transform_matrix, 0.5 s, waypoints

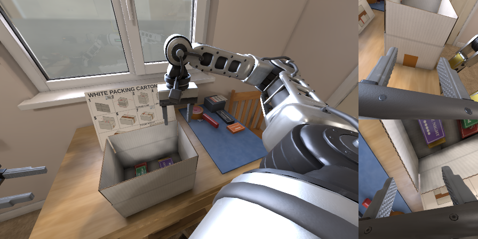R 349 -269 260, 1 0 -100, 52 85 1, 68. L 457 126 199, -34 -90 -26, -93 36 0, 60. Base. Head -42 38. Camera 104 -58 514, 59 -53 -62, -67 -74 0
right matrix: -0.854 0.519 0.007 0.349 0.520 0.854 0.005 -0.269 -0.003 0.008 -1.000 0.260; gripper: 0.068
left matrix: -0.093 -0.934 -0.344 0.457 -0.246 0.356 -0.901 0.126 0.965 0.001 -0.263 0.199; gripper: 0.060
base: 0.000 0.000 0.000
head: -0.730 0.663

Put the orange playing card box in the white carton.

right matrix: -0.372 0.927 0.049 0.342 0.928 0.372 0.011 -0.288 -0.008 0.050 -0.999 0.255
left matrix: -0.093 -0.934 -0.344 0.456 -0.246 0.356 -0.901 0.125 0.965 0.001 -0.263 0.199
head: -0.727 0.664
